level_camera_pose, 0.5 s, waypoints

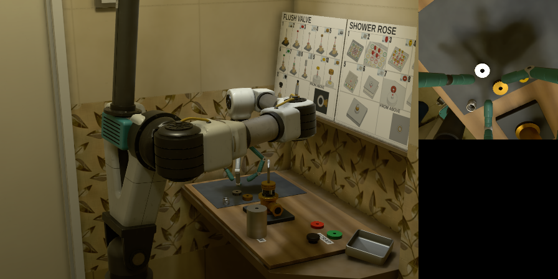R 87 684 1807, 0 100 1, 79 0 -62, 48, tips 0 -31 167, 26 15 168, -26 15 168. Camera 727, -1 27 96, 100 2 0
R522671702500600501579500438048t500500500i500500500m500500500

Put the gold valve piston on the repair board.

R541651663500600500579500438048
